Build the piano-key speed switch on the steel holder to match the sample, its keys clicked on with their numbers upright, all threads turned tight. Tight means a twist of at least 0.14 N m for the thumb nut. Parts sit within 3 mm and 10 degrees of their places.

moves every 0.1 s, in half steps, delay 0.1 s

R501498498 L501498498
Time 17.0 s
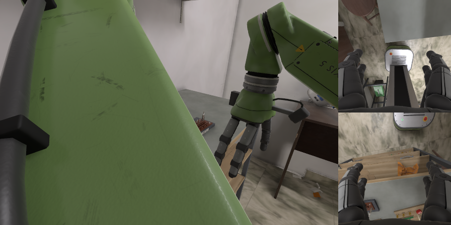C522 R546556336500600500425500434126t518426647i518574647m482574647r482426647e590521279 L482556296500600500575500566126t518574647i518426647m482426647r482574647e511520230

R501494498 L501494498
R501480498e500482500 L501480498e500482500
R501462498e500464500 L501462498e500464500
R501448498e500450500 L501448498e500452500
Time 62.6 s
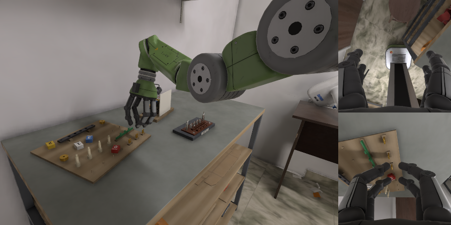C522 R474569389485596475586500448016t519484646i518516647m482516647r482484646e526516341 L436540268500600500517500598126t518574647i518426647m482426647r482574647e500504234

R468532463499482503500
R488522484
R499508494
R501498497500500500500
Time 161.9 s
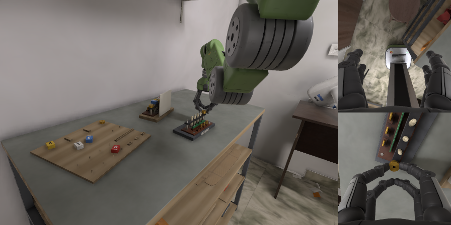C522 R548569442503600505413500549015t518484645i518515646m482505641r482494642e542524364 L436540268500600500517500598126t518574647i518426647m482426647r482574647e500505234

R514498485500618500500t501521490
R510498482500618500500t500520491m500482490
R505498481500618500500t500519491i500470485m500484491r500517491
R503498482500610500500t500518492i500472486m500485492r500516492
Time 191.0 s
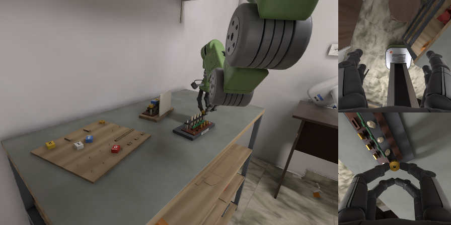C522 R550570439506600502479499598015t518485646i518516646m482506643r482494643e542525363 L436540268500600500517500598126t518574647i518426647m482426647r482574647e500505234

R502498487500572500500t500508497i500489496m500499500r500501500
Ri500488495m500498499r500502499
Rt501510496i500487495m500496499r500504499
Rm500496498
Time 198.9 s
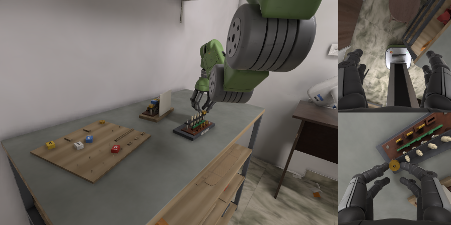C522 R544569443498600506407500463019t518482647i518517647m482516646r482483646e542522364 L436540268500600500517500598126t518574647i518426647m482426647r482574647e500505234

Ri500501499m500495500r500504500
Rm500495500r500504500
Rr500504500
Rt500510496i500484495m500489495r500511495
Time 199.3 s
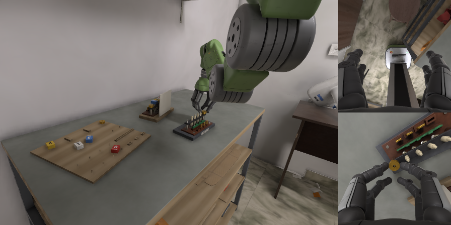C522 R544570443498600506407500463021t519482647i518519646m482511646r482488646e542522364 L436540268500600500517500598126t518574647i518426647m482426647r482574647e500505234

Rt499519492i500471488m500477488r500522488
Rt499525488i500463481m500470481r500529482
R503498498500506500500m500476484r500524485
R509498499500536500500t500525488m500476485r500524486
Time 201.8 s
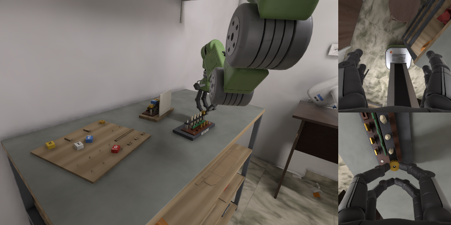C522 R549570441505600504442500581014t518485646i518515646m482504643r482494643e542524363 L436540268500600500517500598126t518574647i518426647m482426647r482574647e500505234

R505498490500558500500i497465480
R505498490500556500500i497465480
R505498492500544500500i497465480
R503498493500528500500i497465480
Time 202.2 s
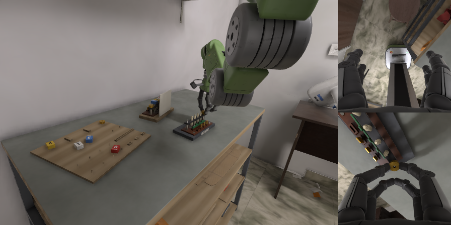C522 R550570440506600502475500597014t517485646i518515646m482504643r482494643e542525363 L436540268500600500517500598126t518574647i518426647m482426647r482574647e500505234

R502498496500514500500i497465480
Ri497465480
Ri496465480
Rt502523489i496465480
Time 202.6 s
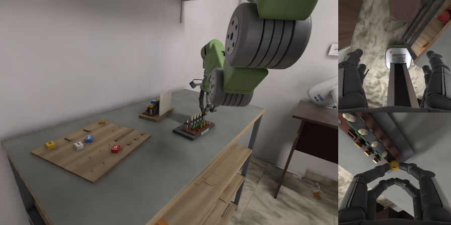C522 R550570439506600501480500598014t517485646i518515646m482504643r482494643e542525363 L436540268500600500517500598126t518574647i518426647m482426647r482574647e500505234

Rt501518492i497473486m500482489r500518490
Rt501506498i499490497m500493497r500507497
Rt500499500i500501500m500501500r500499500
Rt500499500i500501500m500501500r500499500
Rt500499500i500502500m500501500r500498500
Rt500498500i500502500m500502500r500498500
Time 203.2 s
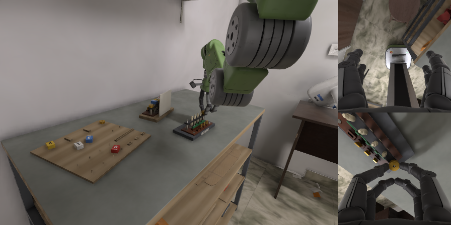C522 R550570439506600501481500598022t517481647i518519647m482508643r482491643e542525364 L436540268500600500517500598126t518574647i518426647m482426647r482574647e500505234

Rt500497500i500503500m500503500r500497500
Rr500498500
Ri500501500m500506501r500495501
Rt501500500m500509502r500493502
R501498497500492500500m500509503r500492503
R499498503500452500500m500507502r500494502
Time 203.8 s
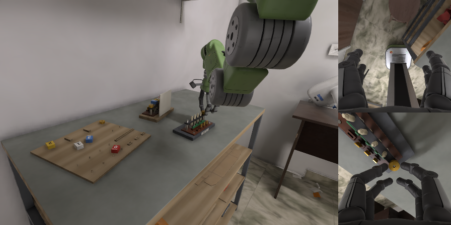C522 R550570439506600501479500598024t518480647i518520647m482516645r482484645e542525363 L436540268500600500517500598126t518574647i518426647m482426647r482574647e500505234

R495498510500408500500m500504501r500496501
R491498512500382500500
R488498512500376500500m500502500r500498501
R488498507500376500500i500501500
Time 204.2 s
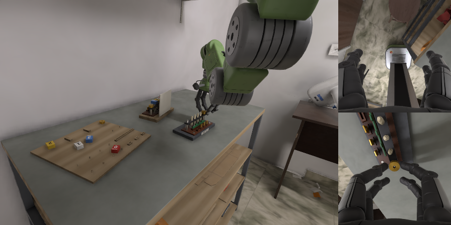C522 R549570442504600505425500566024t518480647i518520647m482519646r482481646e542524364 L436540268500600500517500598126t518574647i518426647m482426647r482574647e500505234

R486498504500376500500
R483498499500378500500
R484498496501384502500
R491498496501426502500
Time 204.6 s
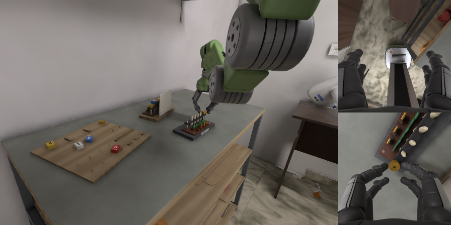C522 R545570443499600506403500475025t518480647i518521647m482521646r482479647e542523363 L436540268500600500517500598126t518574647i518426647m482426647r482574647e500505234

R498498497500470500500
hold
hold
Rt500503500i500497500m500498500r500503500
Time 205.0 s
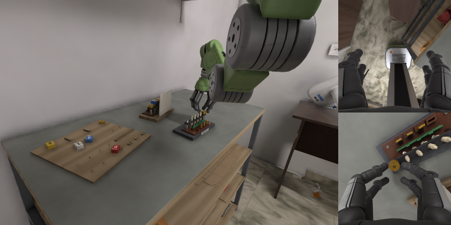C522 R544570443498600506407500463025t518480647i518521647m482521646r482479647e542522364 L436540268500600500517500598126t518574647i518426647m482426647r482574647e500505234

Rt500505500i500495500m500492500r500506500
Rm500491500
Rt501505500i500495500m500496500r500506500
Rt501501500i500499500m500498500r500503500
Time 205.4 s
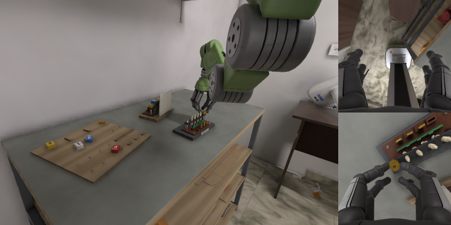C522 R544570443498600506407500463018t518484647i518517647m482514646r482486647e542522364 L436540268500600500517500598126t518574647i518426647m482426647r482574647e500505234

Rt500510496i500486494m500489495r500513494
Rt500519491i500473487m500476488r500524487
Rt500525487i500465480m500469481r500531481
R502498496500504500500m500476485r500524485
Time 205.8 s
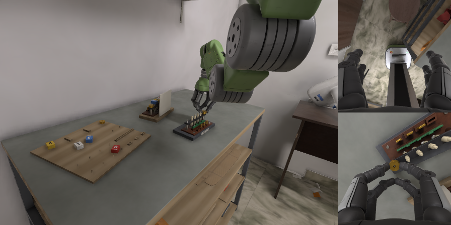C522 R544570443498600506407500463014t518485646i518515646m482505643r482495642e542523364 L436540268500600500517500598126t518574647i518426647m482426647r482574647e500505234

R506498499500524500500t500525487i500466481m500476485
R509496499501544502500r500524486
R509496499501556502500
R509498499500556500500
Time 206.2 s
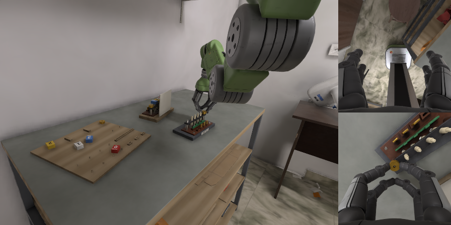C522 R546570443499600506400500493014t517485646i518516646m482505643r482495643e542523363 L436540268500600500517500598126t518574647i518426647m482426647r482574647e500505234

R508498498500544500500
R506496499500530500500
R503498498500516500500
hold
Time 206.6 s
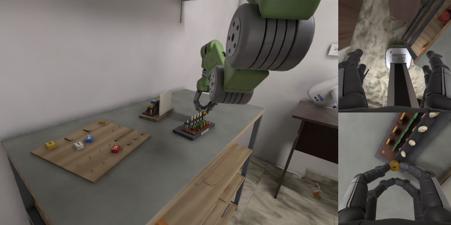C522 R546570443501600506401500510015t516485646i518516646m482505643r482495643e542523364 L436540268500600500517500598126t518574647i518426647m482426647r482574647e500505234

hold
hold
R505496497500524500500
R509496495500548500500
R510498494500560500500
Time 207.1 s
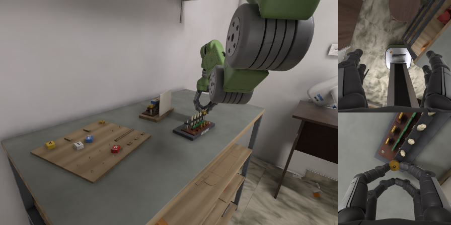C522 R547570443501600506402500520013t517486646i518515646m482505643r482495643e542523364 L436540268500600500517500598126t518574647i518426647m482426647r482574647e500505234

R507498489500558500500
R504498488500544500500
R502498487500530500500
R498498489499516503500t503523488i499467482
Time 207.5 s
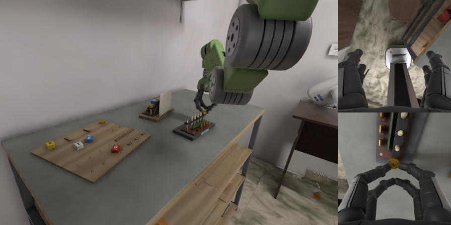C522 R549570443504600506415500552011t516487646i518514646m482505643r482495643e542524364 L436540268500600500518500598126t518574647i518426647m482426647r482574647e500505234

Ri498469483
hold
R493498488498500501500t500519490m500475485r500525485
hold
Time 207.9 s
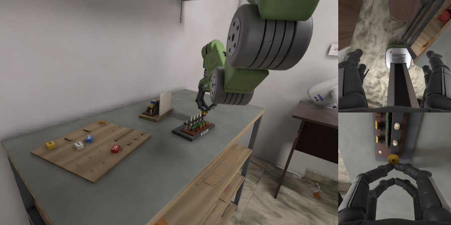C522 R550570443504600506417500556000t518493644i518503642m482505643r482495643e542524364 L436540268500600500518500598126t518574647i518426647m482426647r482574647e500505234

Rt500518490m500474485
Rt501491503i500512504m500510504r500489504
Rt501486503i500518505m500516504r500483504
Rt501485502i500520504m500517503r500483503
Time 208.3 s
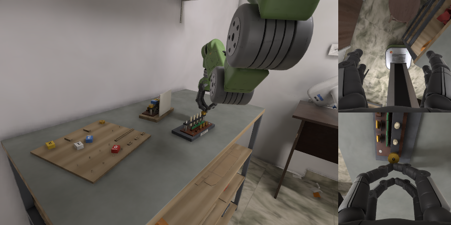C522 R550569443504600506418500557000t518490645i518504642m482507644r482493644e542524364 L436540268500600500517500598126t518574647i518426647m482426647r482574647e500505234

Rt500490501i500523505
hold
Ri500504500
R502494499i500498500
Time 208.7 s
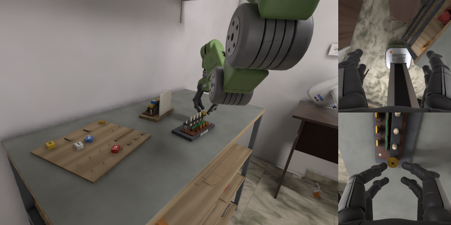C522 R548570442504600505417500556032t518477646i518526647m482522647r482478646e542524364 L436541267500600500517500598126t518574647i518426647m482426647r482574647e500505234

R503472498
R498444497500498500500
R464426494500492500500
R423424488502484499500
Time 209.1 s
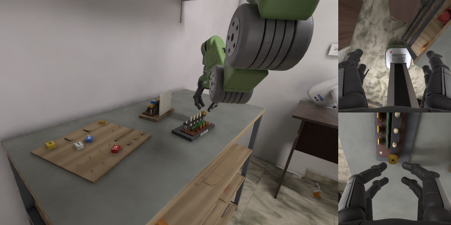C522 R548563442503600506417500556030t518477647i518523647m482523647r482478646e541521365 L436540268500600500517500598126t518574647i518426647m482426647r482574647e500505234

R389438485502478499500
R374460485500474500500
R367476484500472500500
R364484484502470499500
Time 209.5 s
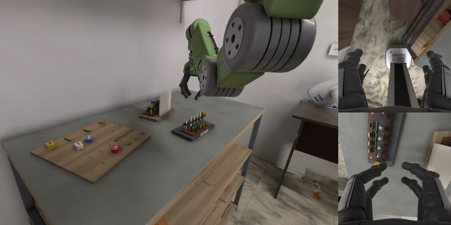C522 R521551439503600508408500539030t518477647i518523647m482523647r482478646e532518364 L436541268500600500517500598126t518574647i518426647m482426647r482574647e500505234

R364490484502470499500
R366494483501470502500
R366498483501472502500
R366502483503472501500
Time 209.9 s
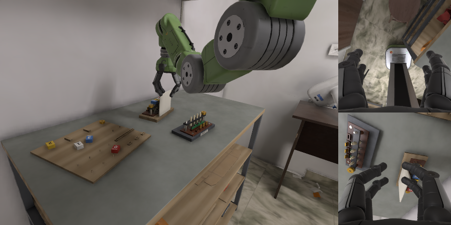C522 R496550437503600509402501522030t518477647i518523647m482523647r482478646e520517365 L436540268500600500517500598126t518574647i518426647m482426647r482574647e500505234

R364506484503472501500
R366510483502472503500
R367516484502472503500
R370524485504472502500
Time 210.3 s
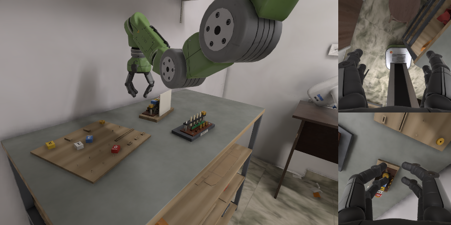C522 R468553434501599510400501502030t518477647i518523647m482523647r482478646e506513367 L436540268500600500517500598126t518574647i518426647m482426647r482574647e500505234

R371534484504472502500
R379546484504472502500
R399566488502478503500
R425582492503484505500
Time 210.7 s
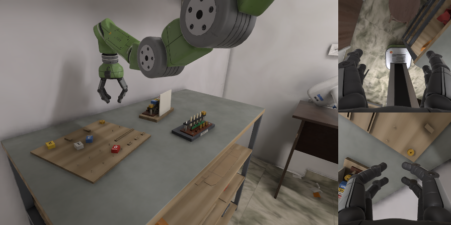C522 R442561431500599511402502482030t518477647i518523647m482523647r482478646e493505368 L436540268500600500517500598126t518574647i518426647m482426647r482574647e500505234

R461578493
R489560497
R502532499
R504510500
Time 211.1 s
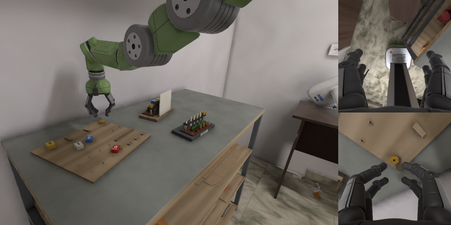C522 R434576430498599512403501477030t518477647i518523647m482523647r482478646e490503369 L436540268500600500517500598126t518574647i518426647m482426647r482574647e500505234

hold
hold
R502506496
R502516496
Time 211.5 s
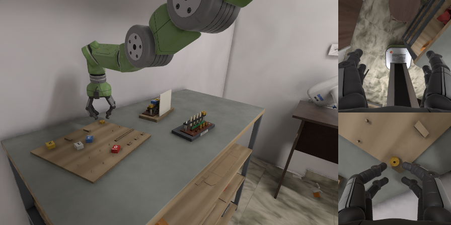C522 R434577431497599512403500477030t518477647i518523647m482523647r482478646e490503369 L436540268500600500517500598126t518574647i518426647m482426647r482574647e500505234

R502518496
R503512498
R503508498
R503502498500498500500
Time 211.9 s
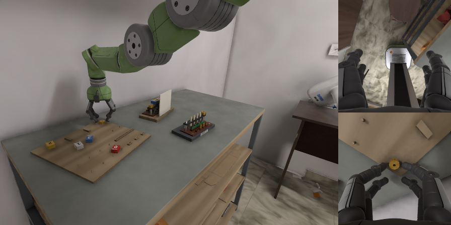C522 R434581431497599512403500477030t518477647i518523647m482523647r482478646e490502369 L436540268500600500517500598126t518574647i518426647m482426647r482574647e500505234

hold
R502498496
hold
hold
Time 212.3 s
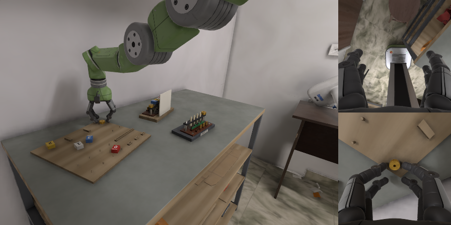C522 R434581431497599512403500476030t518477647i518523647m482523647r482478646e489502370 L436540268500600500517500598126t518574647i518426647m482426647r482574647e500505234

hold
hold
R505496497
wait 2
R502496496
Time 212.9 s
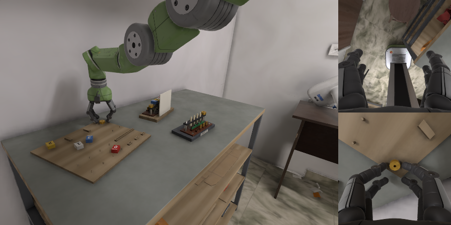C522 R434581431497599512403500476030t518477647i518523647m482523647r482478646e490502370 L436540268500600500517500598126t518574647i518426647m482426647r482574647e500505234

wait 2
R502498496t500506500i500494500m500494500r500505500
R502500496t500511500i500488500m500489500r500511500
Rt500503499i500495498m500495499r500504499
Rt500507497i500488495m500489496r500511496
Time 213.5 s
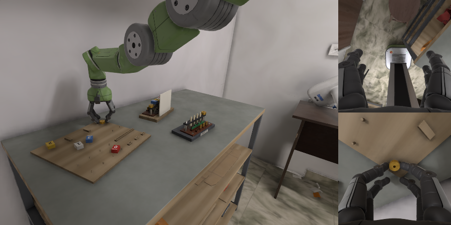C522 R434581431497599512403500476018t518483647i518517647m482515647r482485646e489502370 L436540268500600500517500598126t518574647i518426647m482426647r482574647e500505234

Rt500511495i500482492m500485493r500515493
R502492496t500514495i500481493m500483493r500517493
R505470497500496500500t500514495
R511446496500488500500i500482493
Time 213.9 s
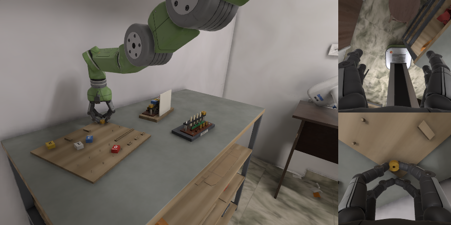C522 R434578430497599512403500474015t518484646i518515646m482506642r482494642e490503369 L436540268500600500517500598126t518574647i518426647m482426647r482574647e500505234

R535432488500462500500r500508497
R559434481500434500500i500481492
R575448478500416500500
R577462477499412498500
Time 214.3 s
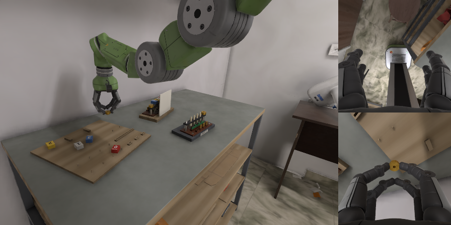C522 R444567428492599511420500440015t518484646i518515646m482506642r482494643e500514364 L436540268500600500517500598126t518574647i518426647m482426647r482574647e500505234

R576474475499412498500
R576478475499410498500
R580484473499410498500
R582486474499412498500
